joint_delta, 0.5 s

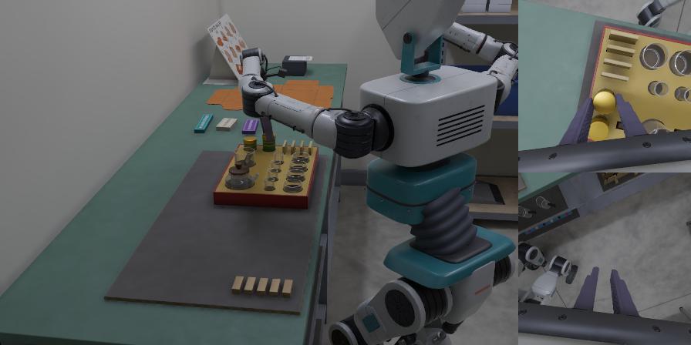R joints 99 70 -74 104 -80 113 22, 405 -377 183, 0 0 -100, 25 -97 0, 24. L joints 95 14 -85 49 -81 95 102, 593 106 102, -7 -16 -99, -92 40 0, 43. Torso joints 270. Base. Camera -924 1153 802, 76 -50 -41, -56 -82 -3

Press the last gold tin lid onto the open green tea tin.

R499500500500500500500500 L487503496506495487500515 B500500500
